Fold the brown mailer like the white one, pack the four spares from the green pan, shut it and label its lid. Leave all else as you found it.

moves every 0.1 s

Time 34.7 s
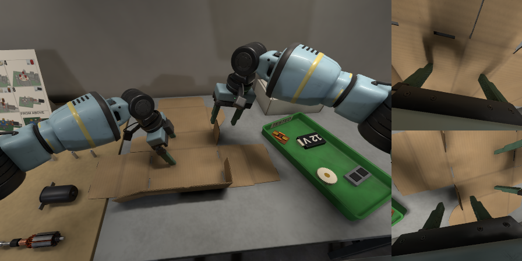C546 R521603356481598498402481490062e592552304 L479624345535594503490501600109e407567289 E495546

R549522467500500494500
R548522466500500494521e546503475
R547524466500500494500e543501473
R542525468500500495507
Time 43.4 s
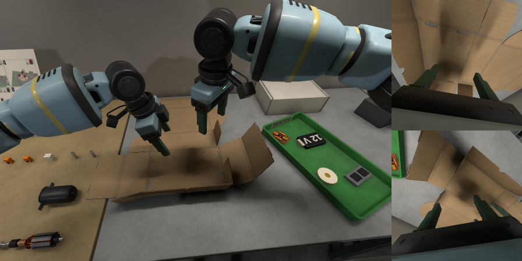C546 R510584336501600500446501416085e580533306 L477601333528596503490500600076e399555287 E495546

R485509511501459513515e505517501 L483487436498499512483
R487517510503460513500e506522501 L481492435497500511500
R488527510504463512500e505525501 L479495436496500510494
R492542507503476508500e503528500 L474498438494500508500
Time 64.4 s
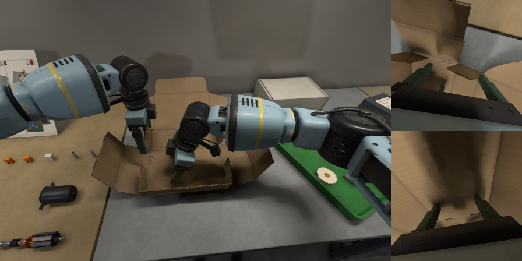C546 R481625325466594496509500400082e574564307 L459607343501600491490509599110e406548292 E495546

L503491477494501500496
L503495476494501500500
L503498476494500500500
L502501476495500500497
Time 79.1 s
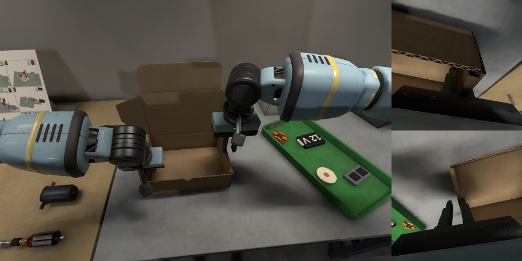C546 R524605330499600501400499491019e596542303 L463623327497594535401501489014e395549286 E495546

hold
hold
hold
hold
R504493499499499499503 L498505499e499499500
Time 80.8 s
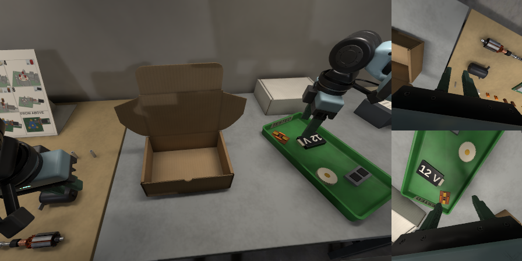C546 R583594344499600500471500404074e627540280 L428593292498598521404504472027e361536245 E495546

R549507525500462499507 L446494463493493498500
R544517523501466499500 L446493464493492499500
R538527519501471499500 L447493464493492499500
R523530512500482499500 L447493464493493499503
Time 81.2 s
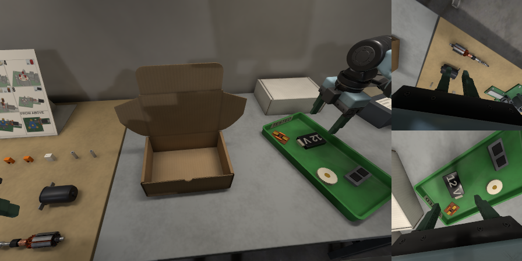C546 R602600353499600500520500402081e627543280 L405589277499599512408504462027e355544214 E495546

R508526506500492499500e497505503 L447493464493493499500
R500515502e499502500 L450494465493493499500e510521450
R499505500 L454495468494493499500
L465496476495495499500
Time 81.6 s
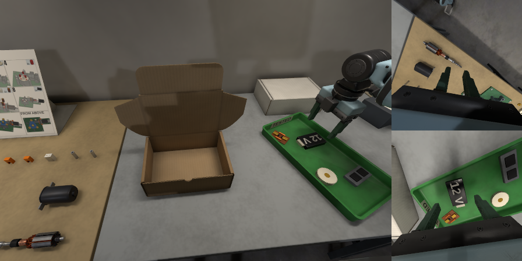C546 R604607355500600500527500404081e626545281 L385587262500600504412502452030e358553192 E495546

L477497484496497500500e505500483
L489499492e502495491
L496500497
hold
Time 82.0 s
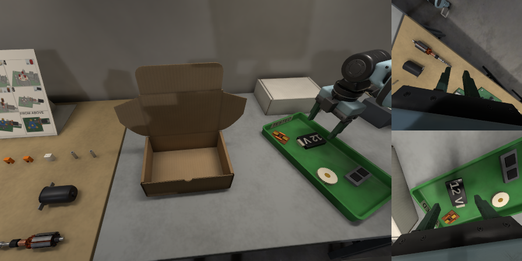C546 R604607354500600500527500404081e626545281 L379586257500600500413500450030e360552186 E495546

hold
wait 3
L500501499
hold
hold
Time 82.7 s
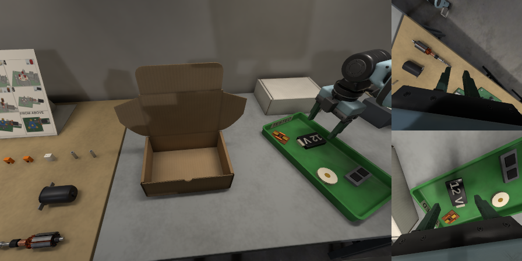C546 R604607355500600500527500404081e626545281 L379586257500600500413500450030e360553186 E495546

hold
R499506500500500500494
R499513499500499500485
R498524499500498500500
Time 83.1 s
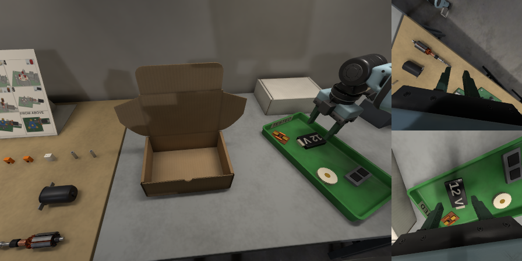C546 R603611354500600500528500404066e626546281 L379586257500600500413500450030e360553186 E495546

R498532499
R499532499500499500500
R500525500
R500518501e497503503
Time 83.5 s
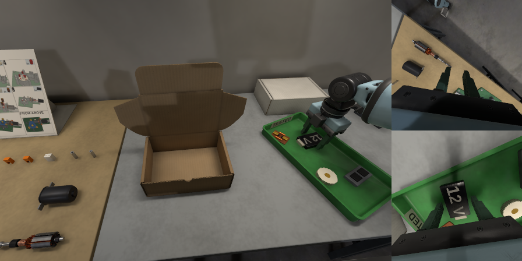C546 R603623354500600500529500404066e625551282 L379586257500600500413500450030e360553186 E495546

R500513500 L500500500
R500506500
hold
hold
R500503500501500500460
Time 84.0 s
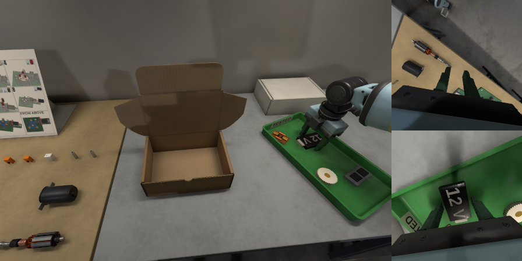C546 R603625354500600500529499404066e624551283 L379586257500600500413500450030e360553186 E495546

R500503500501500500460
R500503501501500500460
R499503501501500500460
R499500501501500500490
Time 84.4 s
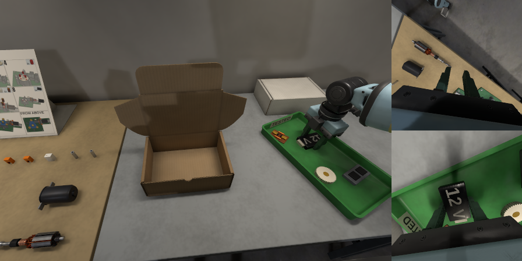C546 R603625354501600500529499404052e625551282 L379586257500600500413500450030e360553186 E495546

R499486501501500500490
R499467501501500500490
R496448499
R490440494
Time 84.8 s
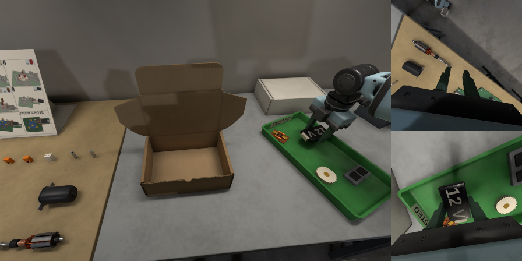C546 R602613354501600501529501404052e626547280 L379586257500600500413500450030e360552186 E495546

R477444488499502501500e503478496
R463456481499503501500
R451473475499503500500
R444487472500504500500
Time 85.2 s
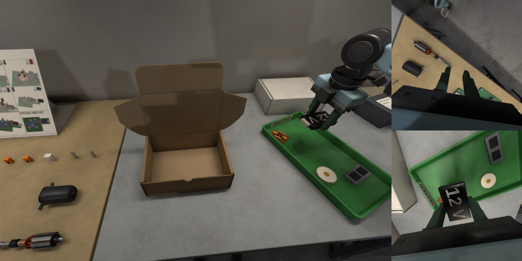C546 R588593346500600501526500403052e627540279 L379586257500600500413500450030e360552186 E495546

R441497470499504500500e492494508
R440500470499504501500
R440501470499504501500
R440503470499504501500
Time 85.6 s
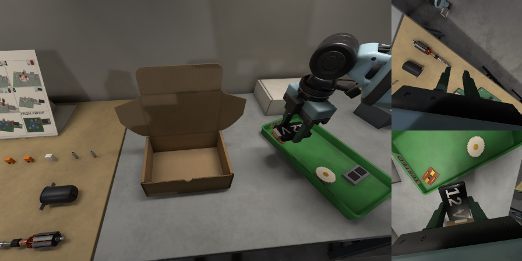C546 R563593334500600500520500402052e623539284 L379586258500600500413500450030e360553186 E495546

R438501474500504500500e473494524
R437501477500503500500
R437500482500502500500
R435500486499502501500
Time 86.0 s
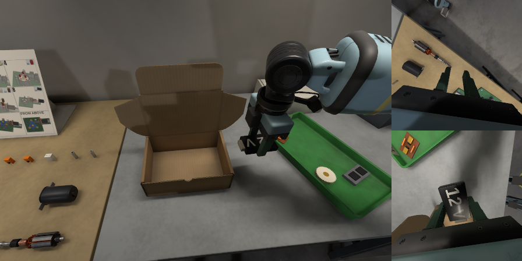C546 R536593323501600501515500401052e608537295 L379586257500600500413500450030e360553186 E495546

R435501490e448496527
R434501493500501501500e445494523
R434500494
R435500493500502500500
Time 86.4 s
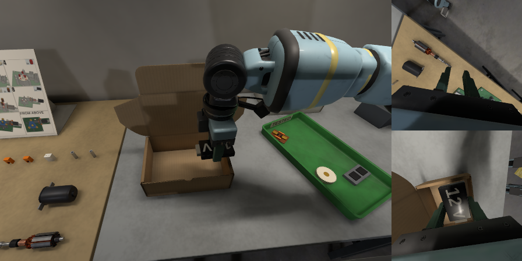C546 R512593320500600500514500401052e584535306 L379586257500600500413500450030e360552186 E495546

R438504493500502500500
R444507494e447502505
R461511496
R479512499
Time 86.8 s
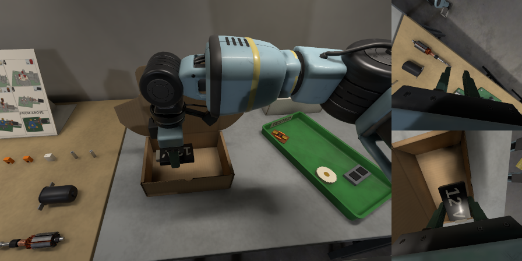C546 R485596316501600500512500401052e562536308 L379586257500600500413500450030e360552186 E495546

R493509500
hold
R500500500
hold
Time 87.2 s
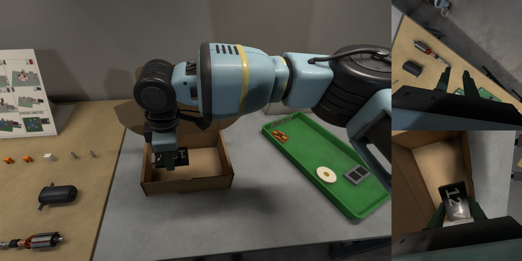C546 R483598317500600500512500401052e560538308 L379586257500600500413500450030e360552186 E495546

R500502500
R500512500
R500525500
R499541501
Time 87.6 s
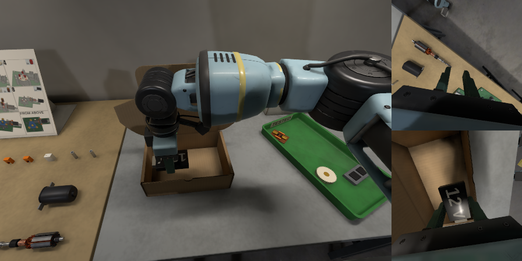C546 R483604316500600500512500401052e559541309 L379586257500600500413500450030e360552186 E495546

R499549501e496525500
R500545500e496522499
R500534500e497517499
R500522500
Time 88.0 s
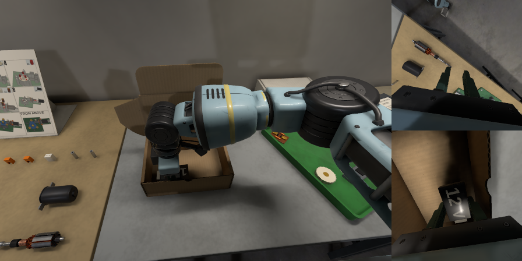C546 R482622317500600500512500401052e558551309 L379586257500600500413500450030e360553186 E495546

R500513500500500500510
R500505501500500500508
hold
hold
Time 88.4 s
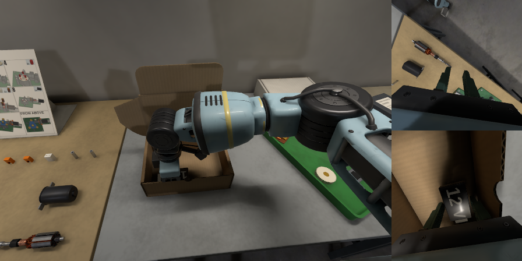C546 R482625317500600500512500401062e557553308 L379586257500600500413500450030e360553186 E495546

R500499499
R500486499
R500469500
R500451500
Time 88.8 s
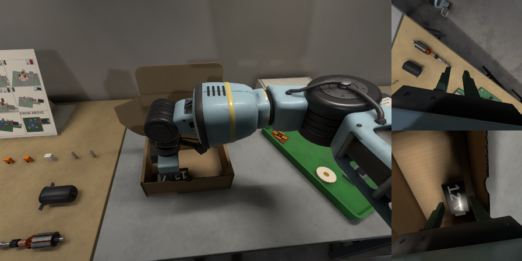C546 R482617317500600500512500401060e558549309 L379586257500600500413500450030e360553186 E495546

R503441500e507466500
R515444500500499500500e517466499
R530455500500498500503
R547475500500496500500
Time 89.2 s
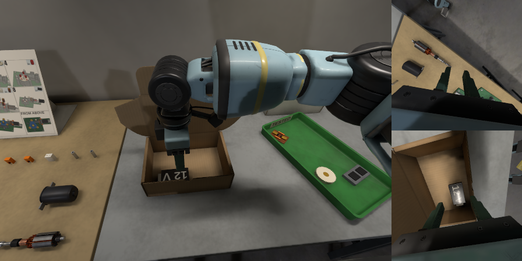C546 R491595317500600501514501401063e566537309 L379586258500600500413500450030e360553186 E495546

R560492501500495500500
R565501501500495500500e562500488
R565501501499495500500e560499483
R565501500499495499500e559501478
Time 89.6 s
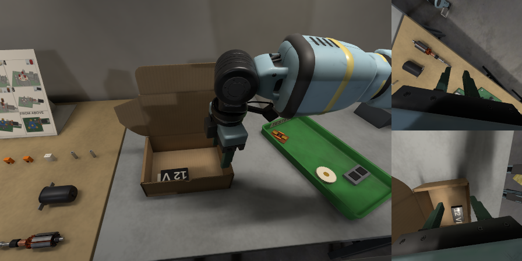C546 R519594317500600500522500402063e592536303 L379586257500600500413500450030e360552186 E495546

R565501500500495499503e557502473
R565500501500495500500
R565500501500495500500
R565501501500495499500
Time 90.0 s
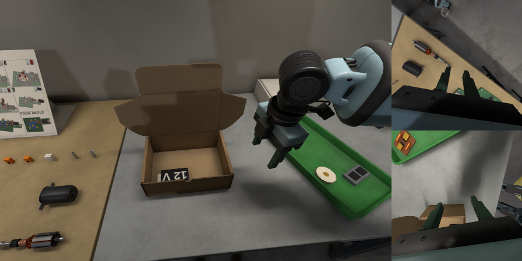C546 R547595318499600500529501404066e616538290 L379586257500600500413500450030e360553186 E495546

R565501501500495499500
R565501501500495499500e538504457
R565501501500495499503e533502456
R565500501500495500500
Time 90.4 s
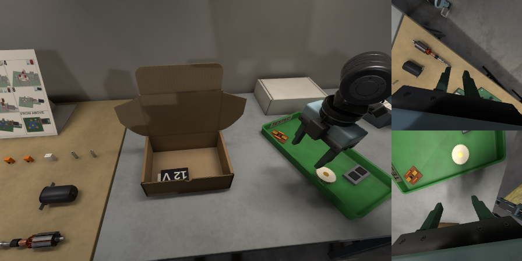C546 R571595318500600501535501406069e633540271 L379586257500600500413500450030e360553186 E495546

R565500500500495500500
R565501500500495499500
R565500501500495499500
R565501501500495499500
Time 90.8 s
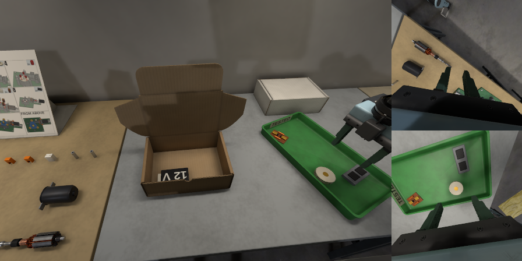C546 R599596319500600500542500409069e642544254 L379586258500600500413500450030e360553186 E495546

R563504501500495499503
R555515501500496500500
R544526501500497500500
R526529500500498499500
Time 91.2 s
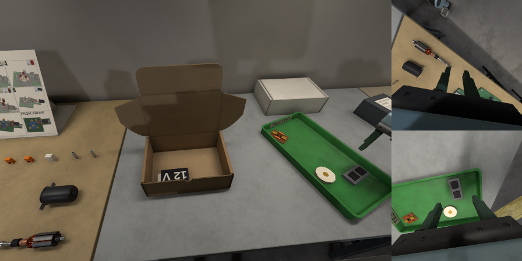C546 R625603319499600500548500412072e645546245 L379586258500600500413500450030e360553186 E495546

R509524500
R501514500
hold
hold
hold
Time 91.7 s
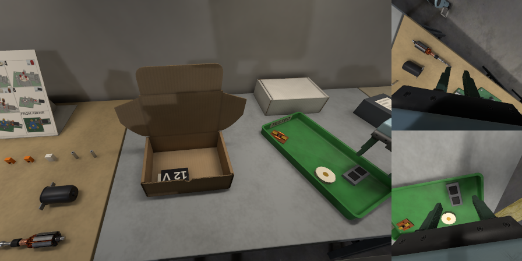C546 R626608319500600500548500412072e645546245 L379586258500600500413500450030e360553186 E495546

hold
R499505501500500500493
R498512502500500500483
R497523503
R496531504
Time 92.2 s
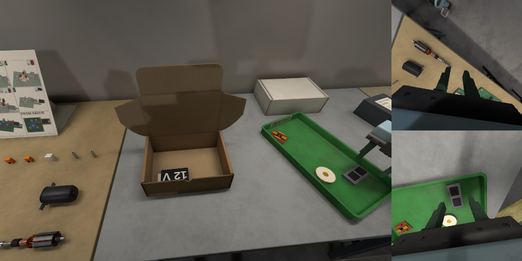C546 R625613320500600500548500412055e645547246 L379586258500600500413500450030e360553186 E495546

R497531503500501500500
R499526501
R500519500
R500513499
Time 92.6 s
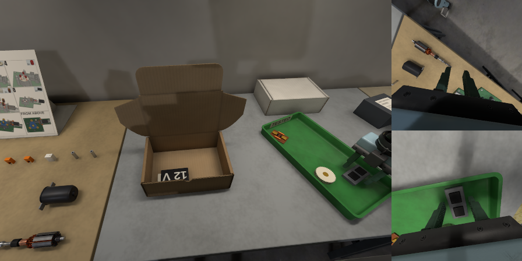C546 R624625321500600500547500412055e644549249 L379586258500600500413500450030e360553186 E495546

R500506500
hold
hold
R500503500501500500460
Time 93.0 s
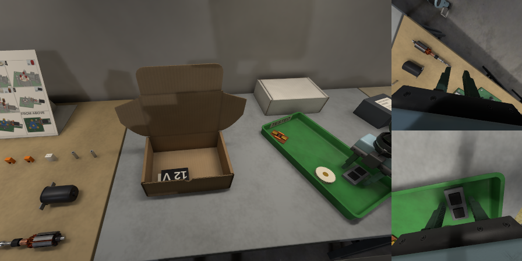C546 R624626321500600499547499412055e644549249 L379587258500600500413500450030e360553186 E495546

R500503500501500500460
R500503500501500501460
R500504501501500501460
R500501501
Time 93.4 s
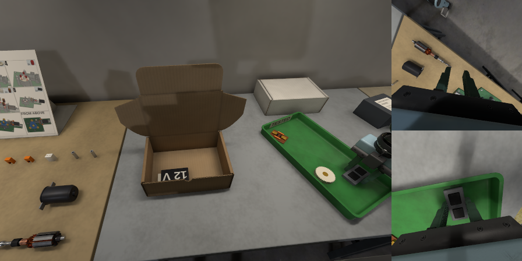C546 R624626321500600500547500412040e644549249 L379587258500600500413500450030e360553187 E495546

R499486501
R498467501
R495448500
R488439499499501500500
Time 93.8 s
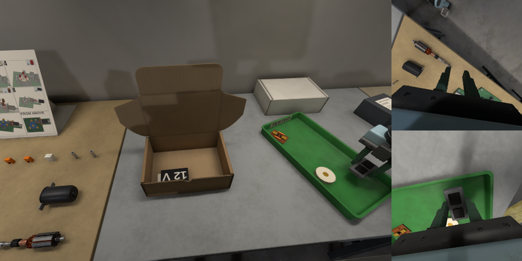C546 R623613321500600501547501412040e644547246 L379586258500600500413500450030e360553186 E495546

R473444499499502500500
R456456500499504500500
R443473500499505500500
R435488500500506500500e490495530
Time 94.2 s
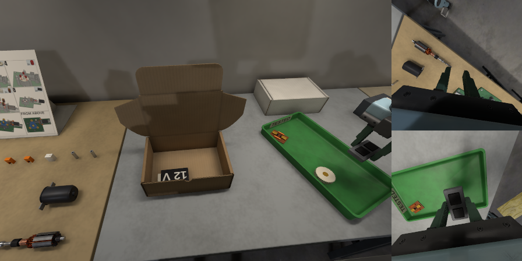C546 R606594320500600500542500409040e643545252 L379586258500600500413500450030e360553186 E495546

R433497499500506500500e487495533
R433500499500506501500e483496537
R432501500499506501500e478497542
R432501500500507501500e473498544
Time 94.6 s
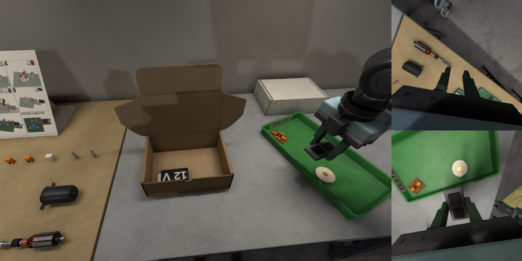C546 R578593320501600500534500406040e635543269 L379587258500600500413500450030e360553186 E495546

R432500500500507501500e469498544
R433501499500506501500e463497544
R433501499500506500500e457497544
R433501500500507500500e453498541
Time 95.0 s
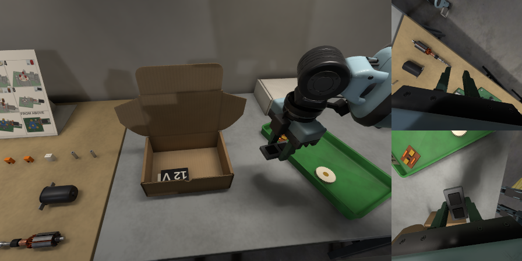C546 R548593319501600500525500403040e619542288 L379586258500600500413500450030e360553186 E495546

R433501500500507501500e447499538
R433501499500506501500e446498533
R436504499500506500500e445500528
R443506499500505500500e449502521
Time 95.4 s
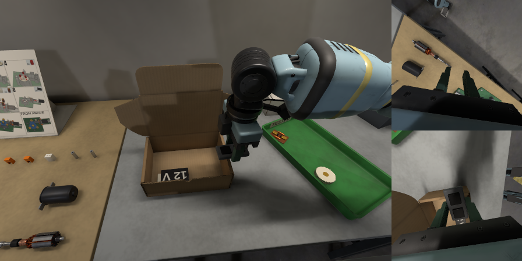C546 R520594319501600500515500401040e595541303 L379586258500600500413500450030e360553186 E495546

R460511500500504501500e463505513
R478513500
R492510500
hold
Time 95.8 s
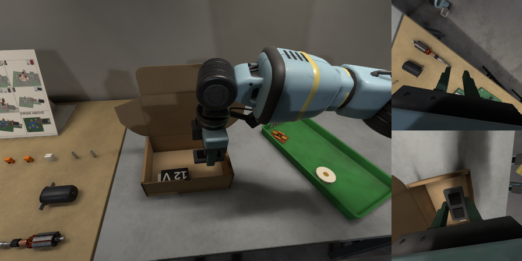C546 R508599319500600500512500401040e585543306 L379586258500600500413500450030e360553186 E495546

hold
hold
R502512500
R503526500
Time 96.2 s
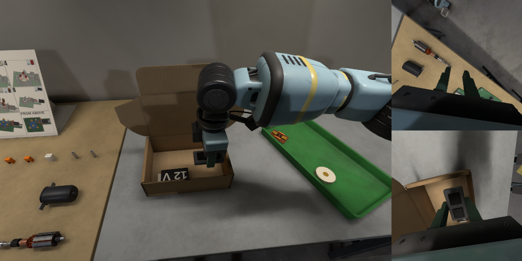C546 R509603319500600500512500401040e585545306 L379586258500600500413500450030e360553186 E495546

R504542500
R503549501
R502545500e499521498
R501534500e498514499
